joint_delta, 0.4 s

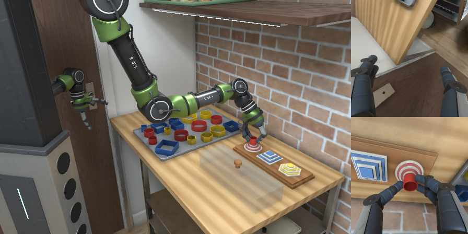R joints 52 14 81 -34 -72 -101, 379 -675 68, 20 -10 -97, 52 85 2, 22, tips 0 -20 145, 12 20 147, -12 19 146. L joints -18 -8 112 4 -108 -3, 457 78 100, 53 -27 -80, -76 27 -60, 126, tips 0 75 145, 12 -74 147, -12 -74 147. Torso joints 769. Base. Camera -713 -603 682, 88 21 -43, 21 -98 -4

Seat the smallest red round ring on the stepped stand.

R498499507501494498506t500496500i500503500m500503500 B500500500
